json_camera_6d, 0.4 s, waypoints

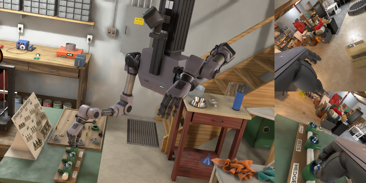R -397 335 1934, -16 92 35, -47 24 -85, 12, tips 15 34 124, 22 61 126, 5 60 126, -12 43 56, -28 40 50. L 136 81 1290, -16 92 36, 62 -19 76, 96, tips 15 12 123, 26 -105 124, 5 -106 125, -16 -106 122, -40 -102 103. Base. Camera 1148, 16 -92 -36
{"right": {"position": [-0.397, 0.335, 1.934], "rotation": [0.867, 0.299, -0.399, -0.474, 0.244, -0.846], "gripper": 0.012, "thumb": [0.015, 0.034, 0.124], "index": [0.022, 0.061, 0.126], "middle": [0.005, 0.060, 0.126], "ring": [-0.012, 0.043, 0.056], "little": [-0.028, 0.040, 0.050]}, "left": {"position": [0.136, 0.081, 1.290], "rotation": [-0.766, -0.343, 0.544, 0.623, -0.185, 0.760], "gripper": 0.096, "thumb": [0.015, 0.012, 0.123], "index": [0.026, -0.105, 0.124], "middle": [0.005, -0.106, 0.125], "ring": [-0.016, -0.106, 0.122], "little": [-0.040, -0.102, 0.103]}, "base": [0.000, 0.000, 0.000]}

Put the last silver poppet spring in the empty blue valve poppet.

{"right": {"position": [-0.395, 0.333, 1.934], "rotation": [0.866, 0.299, -0.399, -0.474, 0.244, -0.846], "gripper": 0.019, "thumb": [0.015, 0.031, 0.124], "index": [0.022, 0.065, 0.126], "middle": [0.005, 0.064, 0.125], "ring": [-0.012, 0.042, 0.059], "little": [-0.028, 0.039, 0.053]}, "left": {"position": [0.136, 0.081, 1.290], "rotation": [-0.766, -0.343, 0.544, 0.623, -0.185, 0.760], "gripper": 0.096, "thumb": [0.015, 0.012, 0.123], "index": [0.026, -0.105, 0.124], "middle": [0.005, -0.106, 0.125], "ring": [-0.016, -0.106, 0.122], "little": [-0.040, -0.102, 0.103]}, "base": [0.000, 0.000, 0.000]}
